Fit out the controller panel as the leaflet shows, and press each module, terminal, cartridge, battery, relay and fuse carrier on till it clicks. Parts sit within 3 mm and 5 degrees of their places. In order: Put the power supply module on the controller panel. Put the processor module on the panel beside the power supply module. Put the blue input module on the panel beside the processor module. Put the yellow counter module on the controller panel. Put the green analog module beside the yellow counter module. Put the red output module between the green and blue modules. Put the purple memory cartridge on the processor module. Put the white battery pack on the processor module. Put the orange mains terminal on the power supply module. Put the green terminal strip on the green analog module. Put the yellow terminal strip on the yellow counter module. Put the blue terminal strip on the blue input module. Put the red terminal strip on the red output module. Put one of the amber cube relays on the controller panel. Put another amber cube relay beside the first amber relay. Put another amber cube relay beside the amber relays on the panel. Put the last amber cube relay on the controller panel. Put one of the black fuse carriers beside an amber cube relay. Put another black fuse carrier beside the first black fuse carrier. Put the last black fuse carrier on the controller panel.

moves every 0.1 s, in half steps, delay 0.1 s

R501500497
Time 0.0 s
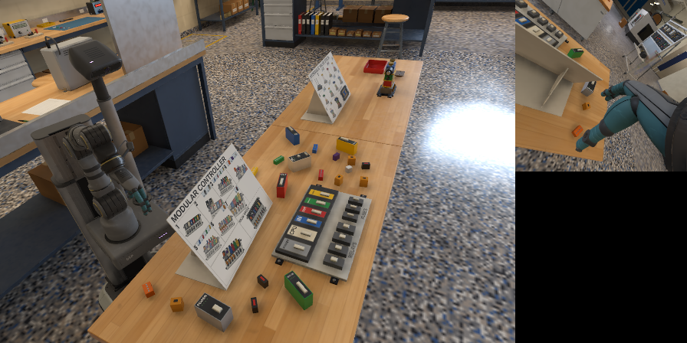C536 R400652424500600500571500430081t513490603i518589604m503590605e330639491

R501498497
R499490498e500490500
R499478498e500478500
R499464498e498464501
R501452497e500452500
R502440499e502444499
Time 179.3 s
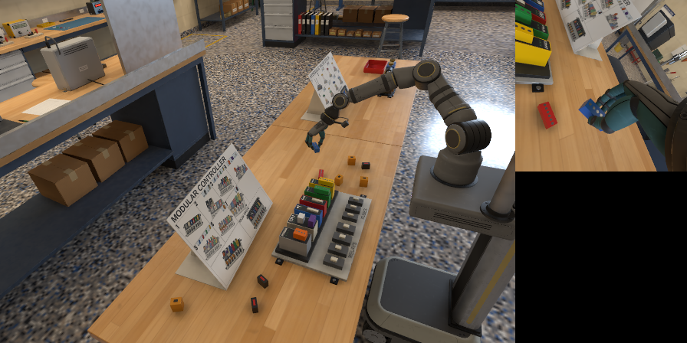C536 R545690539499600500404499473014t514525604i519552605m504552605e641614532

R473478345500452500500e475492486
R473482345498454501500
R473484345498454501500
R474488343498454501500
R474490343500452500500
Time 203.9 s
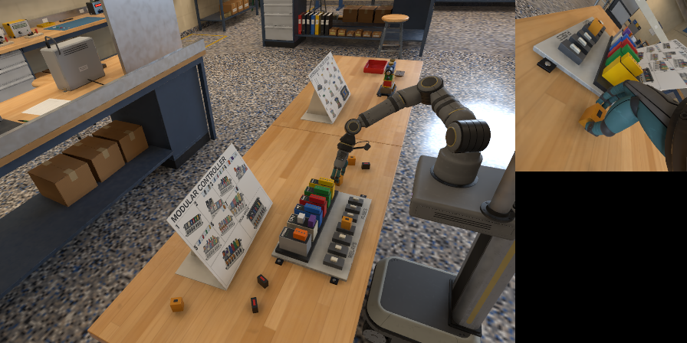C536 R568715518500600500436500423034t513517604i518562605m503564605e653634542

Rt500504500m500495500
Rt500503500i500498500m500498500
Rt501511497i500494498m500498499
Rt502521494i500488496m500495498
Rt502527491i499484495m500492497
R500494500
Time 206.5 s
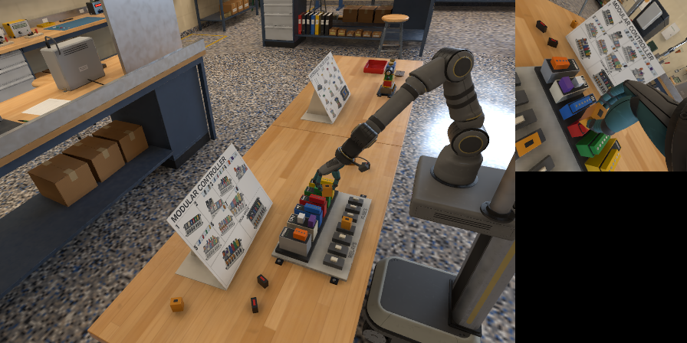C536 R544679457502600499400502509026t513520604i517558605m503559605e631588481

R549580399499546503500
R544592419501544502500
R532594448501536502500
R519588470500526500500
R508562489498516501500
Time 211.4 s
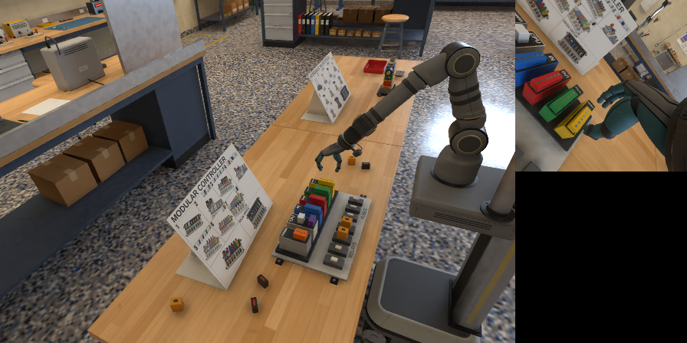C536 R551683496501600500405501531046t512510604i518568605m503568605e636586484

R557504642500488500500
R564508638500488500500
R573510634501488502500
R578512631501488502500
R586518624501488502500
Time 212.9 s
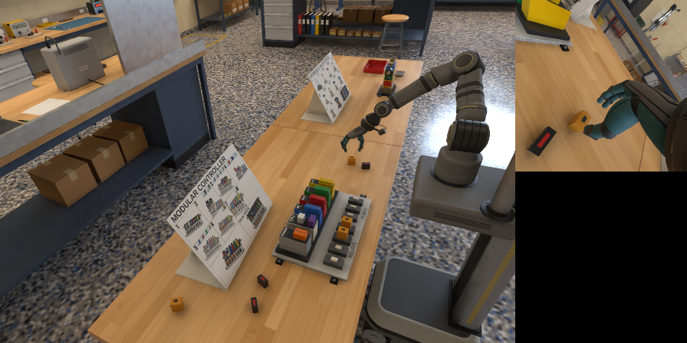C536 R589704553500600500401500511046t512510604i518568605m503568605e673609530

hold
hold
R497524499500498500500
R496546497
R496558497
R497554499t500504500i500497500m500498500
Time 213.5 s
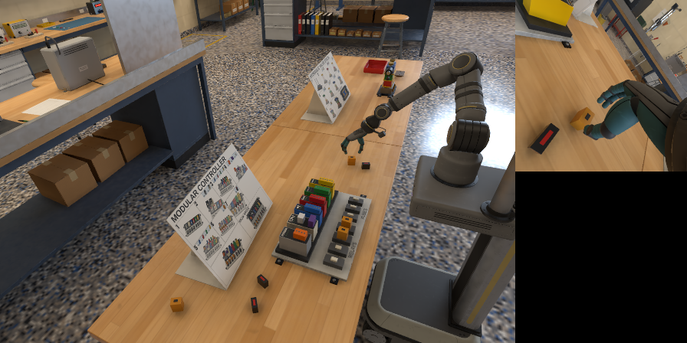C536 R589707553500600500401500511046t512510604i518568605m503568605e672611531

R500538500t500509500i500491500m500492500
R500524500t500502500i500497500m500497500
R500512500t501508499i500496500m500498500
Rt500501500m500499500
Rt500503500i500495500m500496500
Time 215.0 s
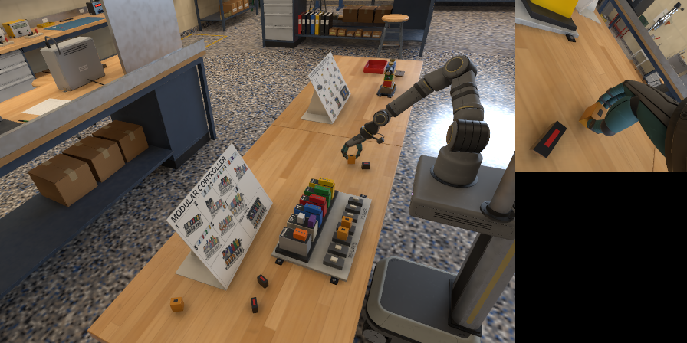C536 R588710552500600500401500511026t513520604i518558605m503559605e670610531

R435400439500508500500
R420410422500510500500
R411424409500510500500
R408436399500510500500
R409446392500510500500
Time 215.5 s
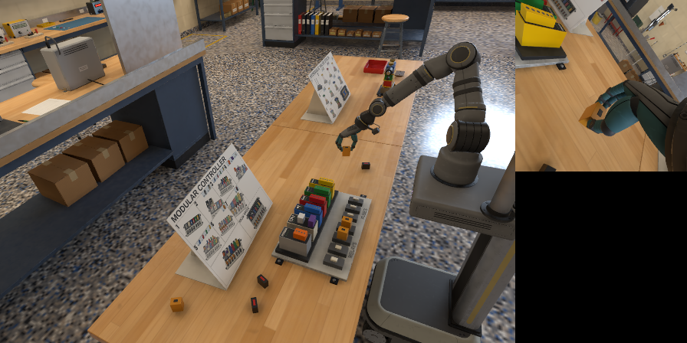C536 R577694541500600500401500516026t513519604i519558605m504559605e661597521

R412454385500510500500
R416462384501510502500
R421466381501510502500
R427472380501508502500
R434474379499508503500
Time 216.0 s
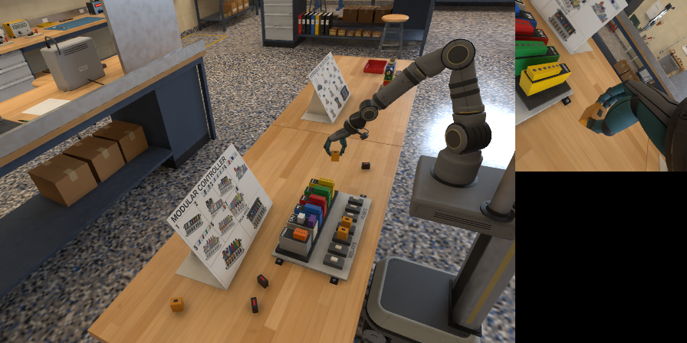C536 R561686520501600501403500523026t513519604i519558605m504559605e644587501

R438478374499508503500
R443482367501508502500e468498420
R450488359501510502500
R456490356501510502500
R463496353501510502500
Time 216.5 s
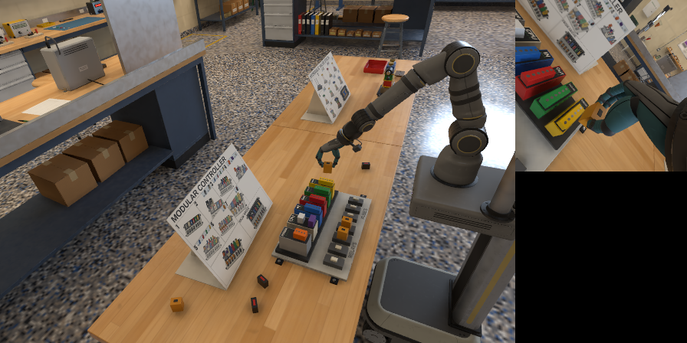C536 R550682495500600501404500528026t513519604i519558605m504559605e636586484

R469500352501510502500
R479508349500510500500t504526491i498484495
R485512348500510500500
R492516349498510501500
R501522352501510502500
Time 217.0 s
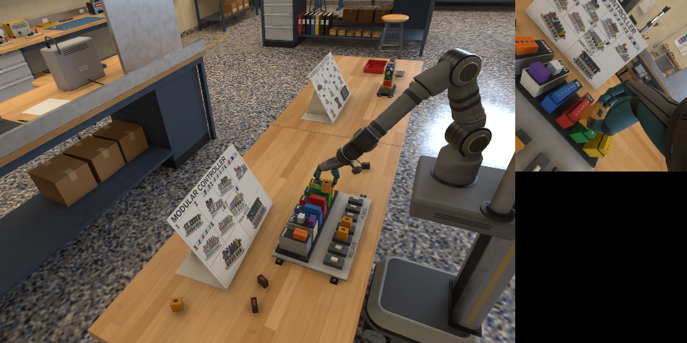C536 R544682467500600501406499535026t513520604i517558605m504559605e631588473

R508528352499510503500
R514536356500510500500
R516548364498510501500
R519562376500510500500
R516572404
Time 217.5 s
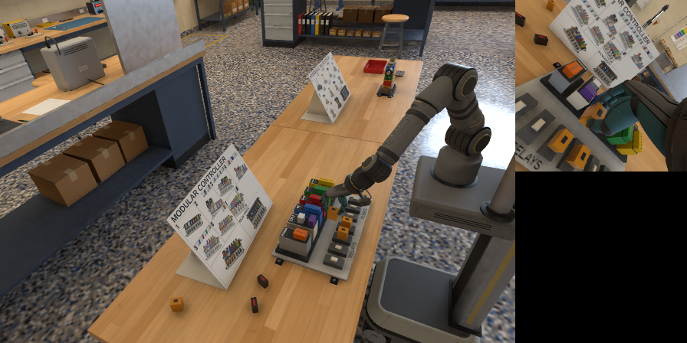C536 R546689436500600501409499542026t514520604i517558605m504559604e623595459

R513578437500506500500
R507566470
hold
R501520497
hold
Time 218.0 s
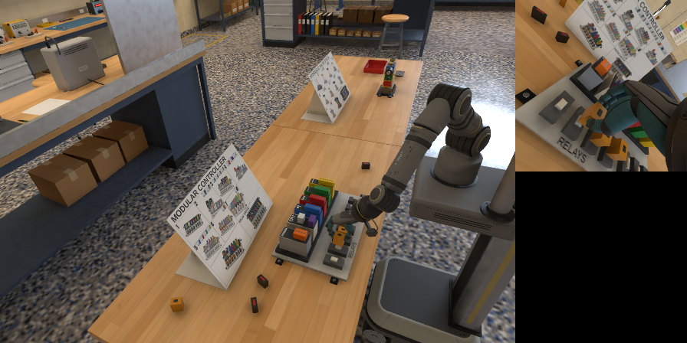C536 R548702425500600502411499545026t514520604i517558605m504559604e619602452

hold
hold
hold
R501502506497494499500
R502506508494490496500t501526491i500483495m500493498
R502510508494490496500
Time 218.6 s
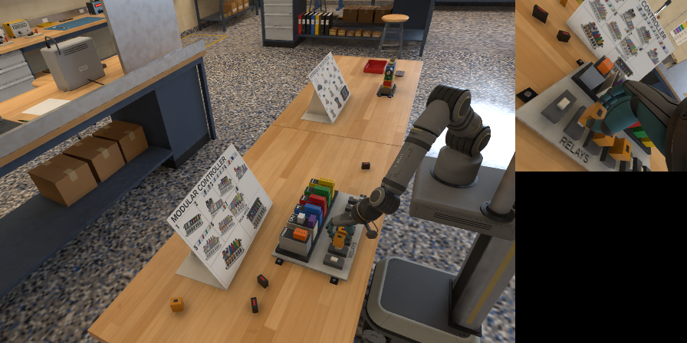C536 R548702425500600501410499544026t514520604i517558605m504559604e619602452

R501514506
R502520504497496499500
R501524502
R501526502
R499526503
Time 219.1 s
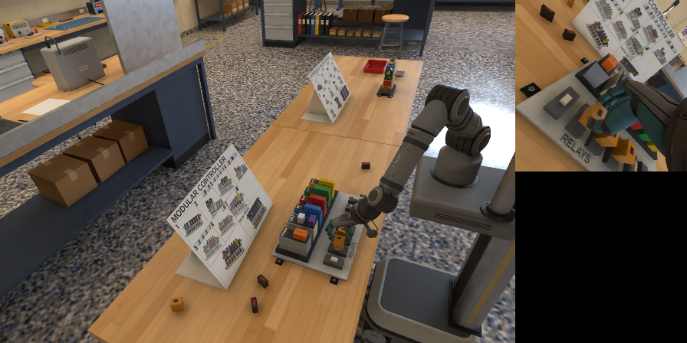C536 R549706426501600499408502540026t513520604i518558605m504559605e618603452

R501530502
R501532502
R502530504
hold
hold
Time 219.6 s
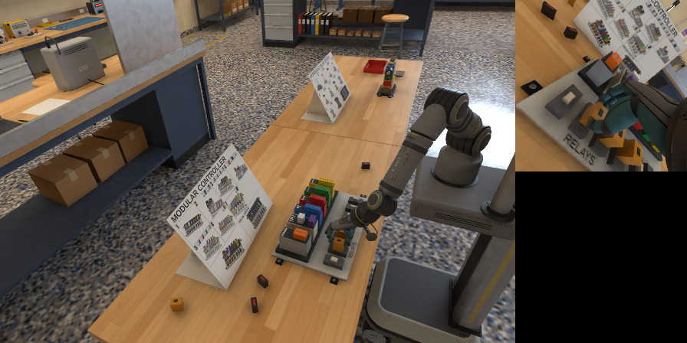C536 R549708426500600498408501540026t513520604i518558605m504559604e617604451

hold
R501508502
R501498502t502520495i500487497m500494499
R501496502t500507499i500496499m500498500
Rt500499500i500501500m500501500
Rt500499500
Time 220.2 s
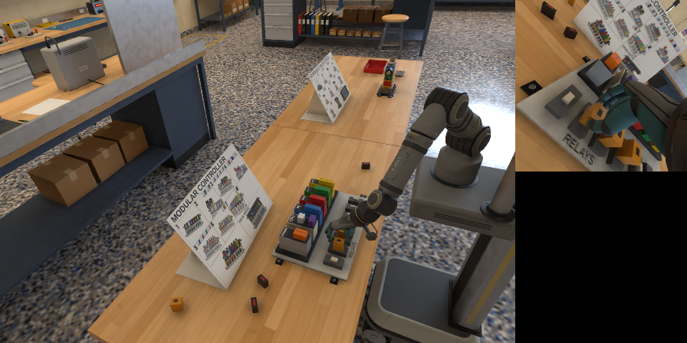C536 R548708426501600498408501540029t513518604i518559605m504559605e617604451

Rt500499500i500502500m500502500
Rt500498500i500502500m500502500
Rt500497500i500503500m500503500
hold
R499494503t500497500i500502500m500502500
R499468503500504500500t500499500
R497436508500510500500i500501500
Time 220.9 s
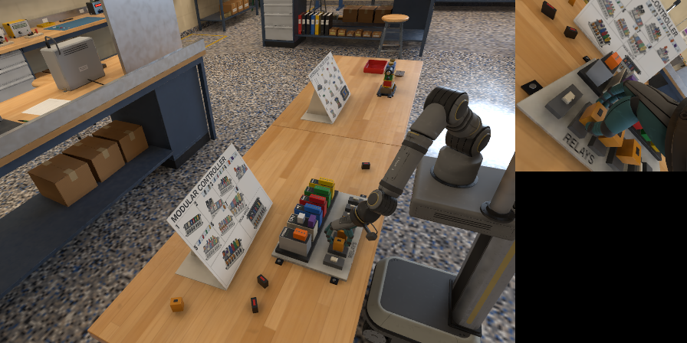C536 R549708426501600498408502540036t513514604i518563605m504563605e617604451

R490406525500524500500
R481394550500538500500
R469404581500546500500
R459422604502552499500
R452448621502552499500
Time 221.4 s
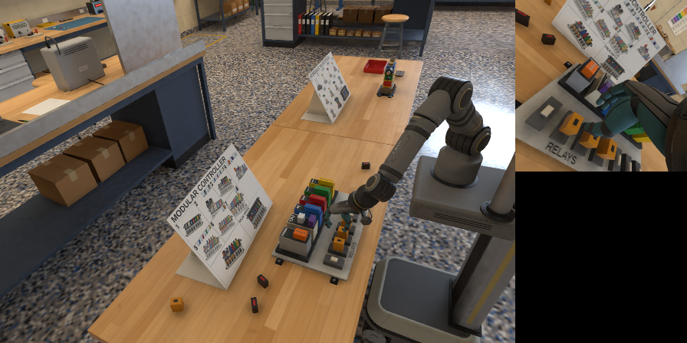C536 R546692431500600498416501554038t513514604i518564605m504564605e621598457

R449468625502550499500
R455484618502546499500
R462492601501538502500
R475498569501526502500
R486498539
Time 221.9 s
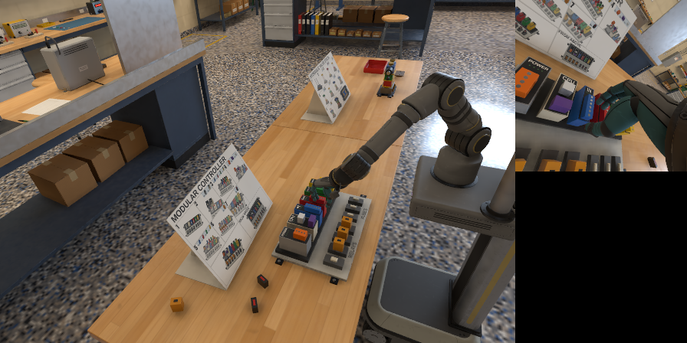C536 R536685454500600499439501579038t513514604i518564605m504564605e617599462

hold
R498498505500502500500
hold
R501500502
hold
hold
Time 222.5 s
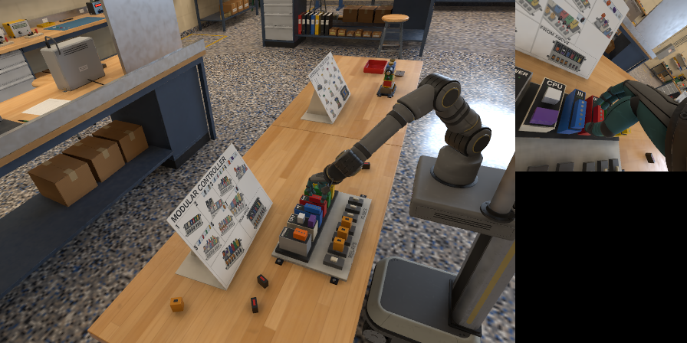C536 R535686457500600499442501582038t513514604i518564605m504564605e616599463

hold
R502500504
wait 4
B500503500
B502511500
B504523500
B507536501
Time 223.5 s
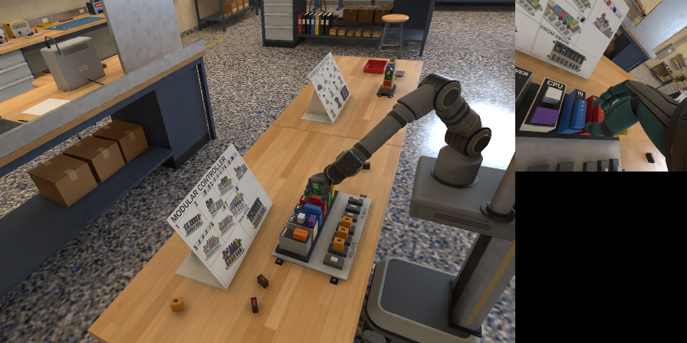C536 R535685457500600499442501582038t513514604i518564605m504564605e615599461

B508547501
B510556501
B511562501
B513567502
B513569502
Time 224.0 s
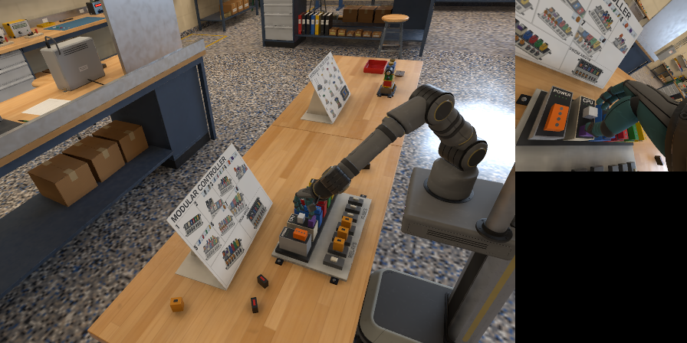C536 R520686436500600499442501581038t513514604i518564605m504564605e601599442

B512568501
B511565501
B511559501
B510551501
B508541501
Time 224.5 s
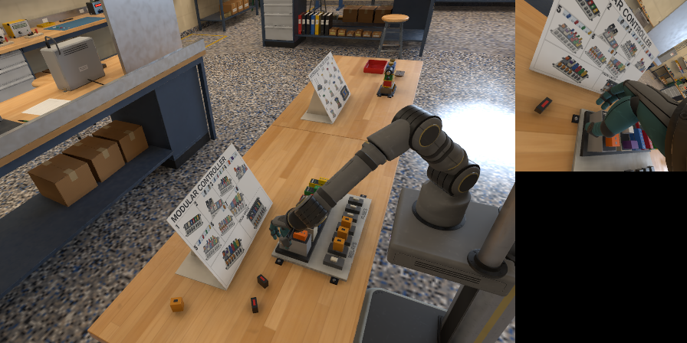C536 R500686408500600499441501581038t513514604i518564605m504564605e581599414

B505529500
B503516500
B502508500
B504510500
B508520500
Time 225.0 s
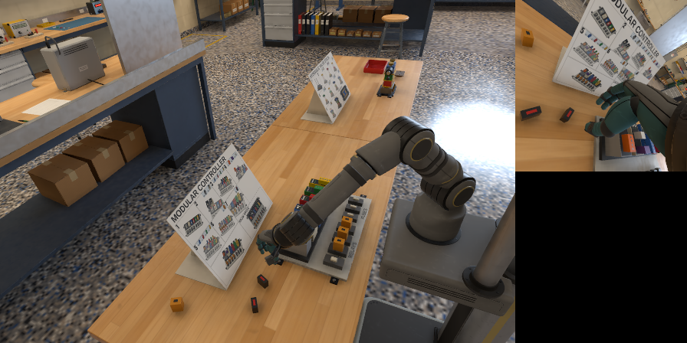C536 R492686398500600499441501581038t513514604i518564605m504564605e573599403

B513532501
B517543501
B521552501
B523559500
B525563500
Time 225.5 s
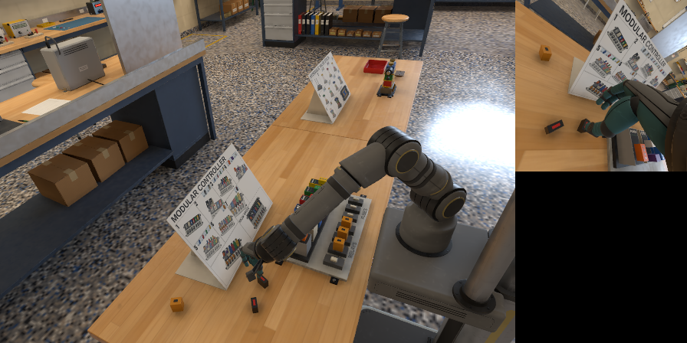C536 R479685385500600499441501581038t513514604i518564605m504564605e560599391

B526565500
B527565501
B526564501
B524559501
B521553500
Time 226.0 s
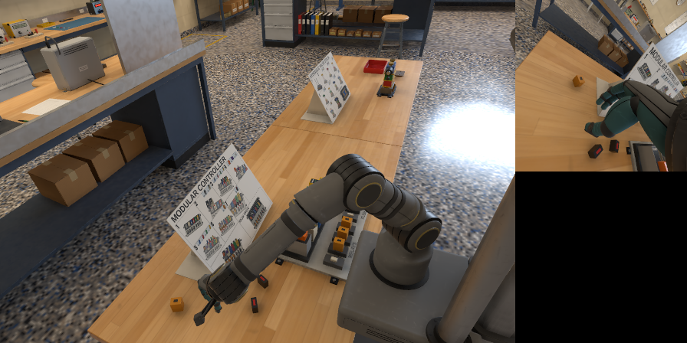C536 R453686361500600499441501581038t513514604i518564605m504564605e534599367

B518544500
B514534500
B509523501
B504511500
hold
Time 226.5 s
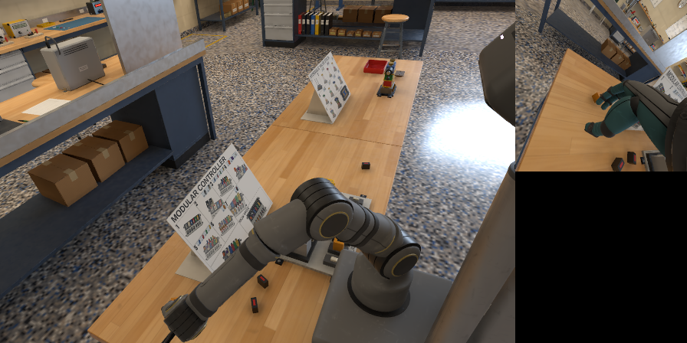C536 R436686345500600499441501581038t513514604i518564605m504564605e517599352

hold
hold
hold
hold
hold
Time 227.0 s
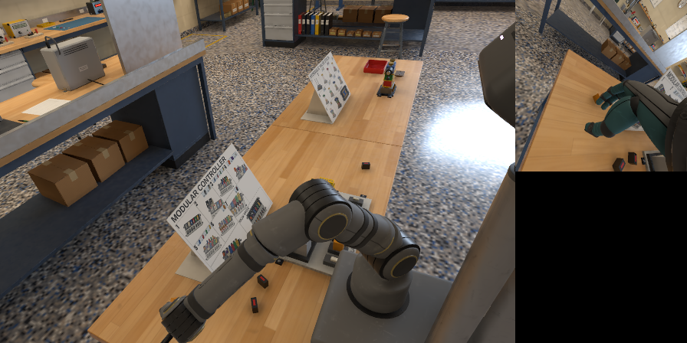C536 R436686345500600499441501581038t513514604i518564605m504564605e517599352

R491510527500510500500
R480520554500522500500
R468532589500536500500
R458540610500544500500
R455544621500548500500
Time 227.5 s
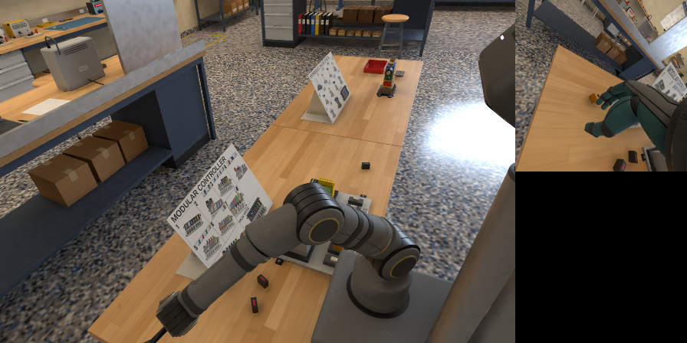C536 R433689353500600499451501587038t513514604i518564605m504564605e514602352

R453546626500550500500
R455546625501550502500
R458548619503548501500
R466554595503538501500
R476558568500528500500
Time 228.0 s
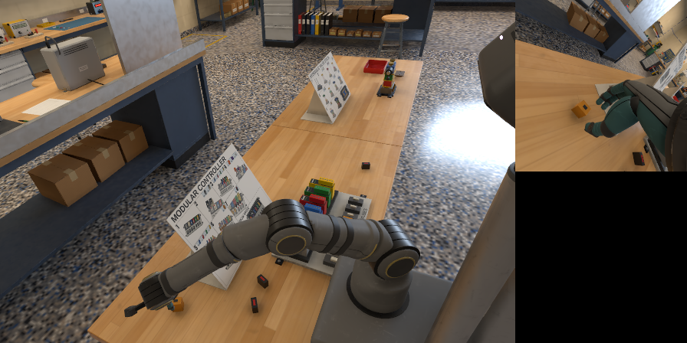C536 R424698376500600500482500598038t513514604i518564605m504564605e503615358

R487546538500516500500
hold
hold
hold
hold
